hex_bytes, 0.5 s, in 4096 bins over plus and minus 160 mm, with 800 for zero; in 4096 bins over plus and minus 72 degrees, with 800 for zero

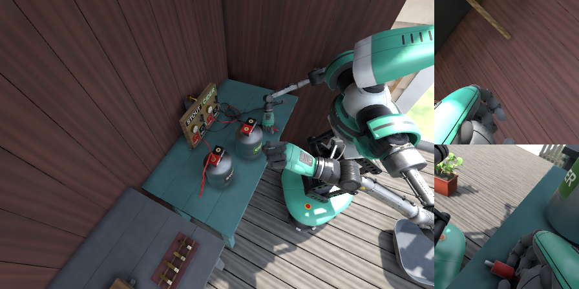R 254 1143 902, 29 95 -9, -33 1 -95, 9, tips 18 30 106, 18 64 107, 6 43 74, -10 40 66, -21 39 60. L 86 559 341, -78 57 27, 53 82 -20, 14, tips 17 -27 106, 17 -68 107, 7 -44 74, -10 -40 66, -22 -39 59. Base. Camera 1898, -9 81 58, 99 11 0

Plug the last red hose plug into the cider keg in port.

7F67FF80F800800800F667FB8198097FA7DB80C800800800800800800800800800800800800800800800DAB800800800800800800800800800800800800800800800800800800
